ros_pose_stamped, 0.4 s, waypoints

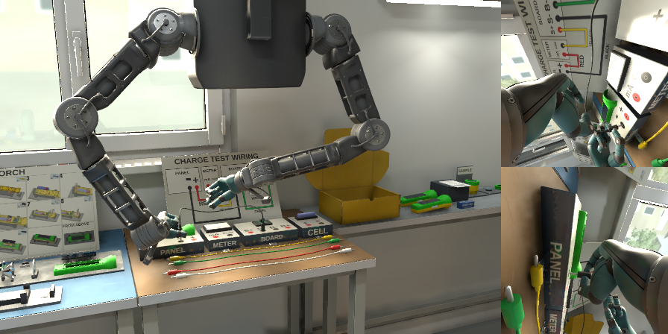R -58 -203 72, -39 84 -38, -92 -33 21, 0, tips 17 36 107, 18 57 107, 7 45 63, -10 43 56. L -72 -124 143, -4 -85 -53, 100 -5 1, 13, tips 18 -27 106, 17 -67 108, 6 -44 74, -10 -40 66. Base. Camera 1320 -423 543, -93 30 -19, 31 95 -2
right_pose: {position: {x: -0.0577, y: -0.2034, z: 0.0719}, orientation: {x: -0.644, y: 0.524, z: 0.501, w: 0.241}}
right_gripper: {position: 0.0004}
right_thumb: {thumb_x: 0.0170, thumb_y: 0.0356, thumb_z: 0.1068}
right_index: {index_x: 0.0185, index_y: 0.0573, index_z: 0.1073}
right_middle: {middle_x: 0.0066, middle_y: 0.0447, middle_z: 0.0629}
right_ring: {ring_x: -0.0104, ring_y: 0.0430, ring_z: 0.0559}
left_pose: {position: {x: -0.0724, y: -0.1237, z: 0.1432}, orientation: {x: 0.634, y: 0.601, z: -0.350, w: 0.338}}
left_gripper: {position: 0.0133}
left_thumb: {thumb_x: 0.0176, thumb_y: -0.0269, thumb_z: 0.1061}
left_index: {index_x: 0.0174, index_y: -0.0669, index_z: 0.1076}
left_middle: {middle_x: 0.0064, middle_y: -0.0436, middle_z: 0.0739}
left_ring: {ring_x: -0.0101, ring_y: -0.0405, ring_z: 0.0657}
base: {forward: 0.0000, left: 0.0000, turn_left: 0.000}

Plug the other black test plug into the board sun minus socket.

right_pose: {position: {x: -0.0577, y: -0.2034, z: 0.0679}, orientation: {x: -0.645, y: 0.524, z: 0.501, w: 0.242}}
right_gripper: {position: 0.0000}
right_thumb: {thumb_x: 0.0187, thumb_y: 0.0461, thumb_z: 0.1012}
right_index: {index_x: 0.0203, index_y: 0.0499, index_z: 0.1029}
right_middle: {middle_x: 0.0066, middle_y: 0.0452, middle_z: 0.0623}
right_ring: {ring_x: -0.0105, ring_y: 0.0432, ring_z: 0.0561}
left_pose: {position: {x: -0.0721, y: -0.1235, z: 0.1432}, orientation: {x: 0.637, y: 0.598, z: -0.350, w: 0.338}}
left_gripper: {position: 0.0140}
left_thumb: {thumb_x: 0.0176, thumb_y: -0.0271, thumb_z: 0.1060}
left_index: {index_x: 0.0167, index_y: -0.0664, index_z: 0.1074}
left_middle: {middle_x: 0.0064, middle_y: -0.0430, middle_z: 0.0736}
left_ring: {ring_x: -0.0104, ring_y: -0.0404, ring_z: 0.0652}
base: {forward: 0.0002, left: -0.0004, turn_left: 0.001}
